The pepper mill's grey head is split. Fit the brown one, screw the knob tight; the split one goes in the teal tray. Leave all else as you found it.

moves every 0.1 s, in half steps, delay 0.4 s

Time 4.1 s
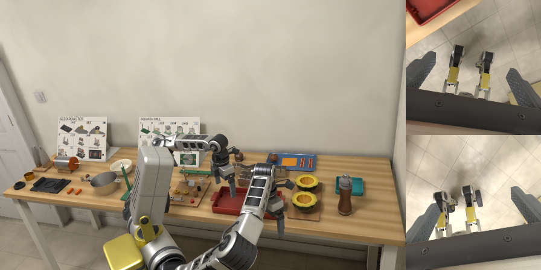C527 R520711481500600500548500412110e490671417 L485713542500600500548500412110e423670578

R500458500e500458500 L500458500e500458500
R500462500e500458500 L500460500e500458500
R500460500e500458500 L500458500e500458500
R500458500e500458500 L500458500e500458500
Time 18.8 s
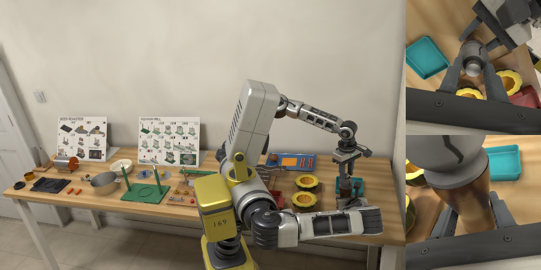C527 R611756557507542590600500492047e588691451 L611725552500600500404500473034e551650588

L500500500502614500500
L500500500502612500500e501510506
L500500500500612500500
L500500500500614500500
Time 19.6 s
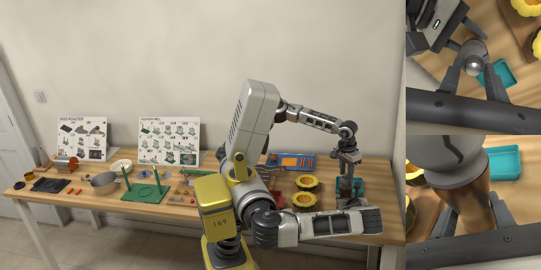C527 R611756557507542590600500492047e587691451 L611725553500600500483500599034e552658593

L500500500500614500500
L500498500500612500500
L500500500500612500500
L500500500500614500500
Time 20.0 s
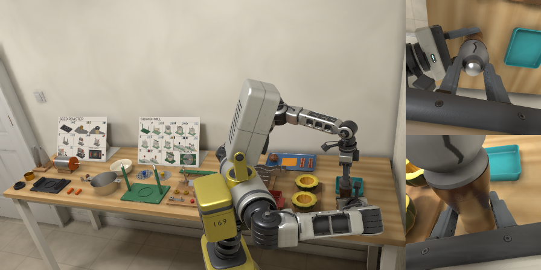C527 R611756557507542590600500492047e587691451 L611725553500600500562500578034e552661594

L500500500502614500500
L500500500500612500500
L500502500500612500500e500506502
L500500500500614500500
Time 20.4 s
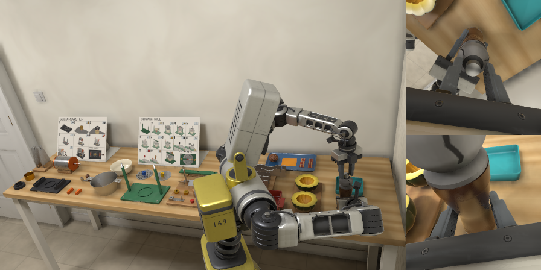C527 R611756557507542590600500492047e588691451 L611725553500600500600500507034e552664595

L500500498502614500500
L500500500502612500500
L500500500500612502500
L500500500500588502500
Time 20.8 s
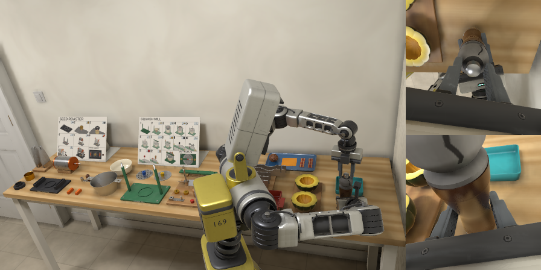C527 R611756557507542590600500492047e588691451 L611725552501600500572499430034e553666595

L500502500500544500500
hold
L500498500500502500500
hold
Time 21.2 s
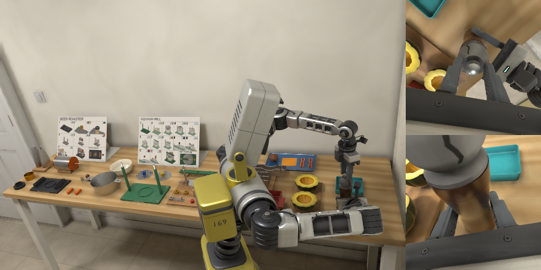C527 R611756557507542590600500492047e588691451 L611725552500600500504500400034e553668596

L500500500
L500500500500498500466
hold
L500500500500500500500
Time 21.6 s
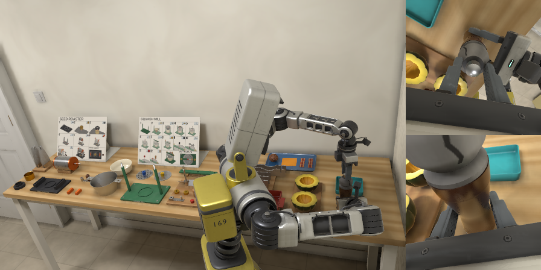C527 R611756557507542590600500492047e588691451 L611725552500600500498500400034e553668596

hold
L500500500500476500500
L500500500500430500500e498488498
L500500500500398500500
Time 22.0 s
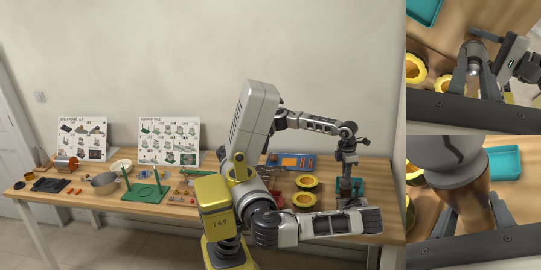C527 R611756557507542590600500492047e588691451 L611725552500600500498500400020e553668596

L500500500500388500500
L500500500500388500500
L500500500500388500500
L500500500500386500500e496486499
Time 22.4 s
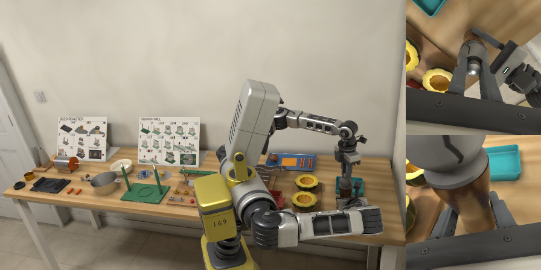C527 R611756557507542590600500492047e587691451 L611725552500600500540500409020e553667595

L500500500500386500500
L500500498500388500500
L500500498500388500500
L500500500500386498500e497484496
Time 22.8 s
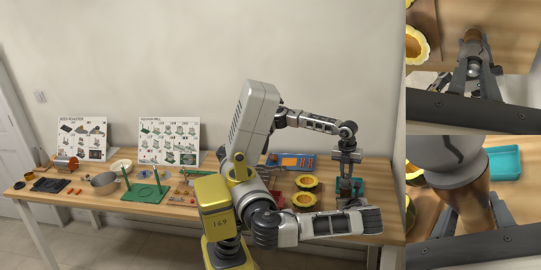C527 R611756557507543590600500492047e588691451 L611725553500600500595500469020e553665595

L500500500500386498500
L502500500500386500500
L502500500500386500500
L502500500500388498500
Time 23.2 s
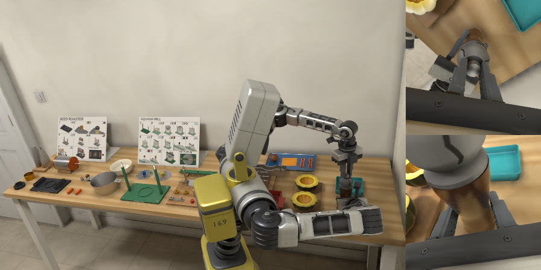C527 R611756557507542590600500492047e588691451 L611725553500600500587500549020e552662594

L500500500500388498500e497482494
L502500500500386498500
L502500500500386500500
L502500500500386500500
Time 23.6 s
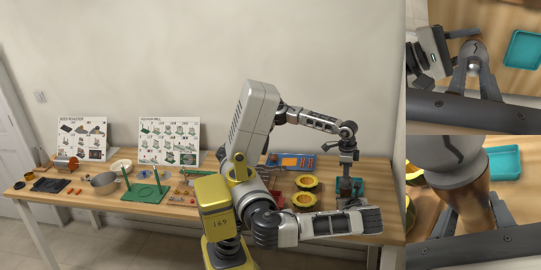C527 R611756557507543590600501492047e588691451 L611725552500600500522500598020e552660593

L500500500500386500500
L500500500500388500500e498478488
L500500502500388500500
L500500500500386500500
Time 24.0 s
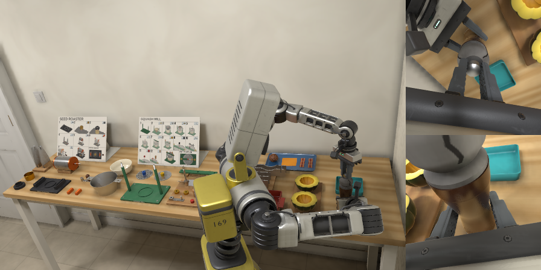C527 R611756557507543590600501492047e588691451 L611725552500600500442500581020e552657592

L500500500500386500500
L500500500500388500500
L500500500500388500500
L500500500500412500500
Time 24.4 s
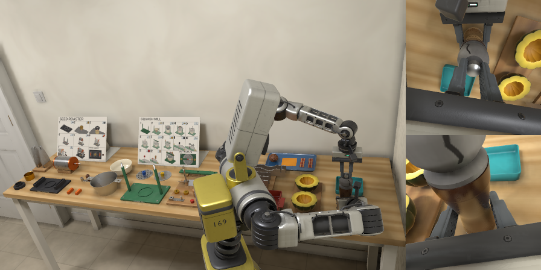C527 R611756557507543590600500492047e587691451 L611725552500600500401500512020e551652590

L500500500500456500500
L500500502500488500500
hold
L500500500
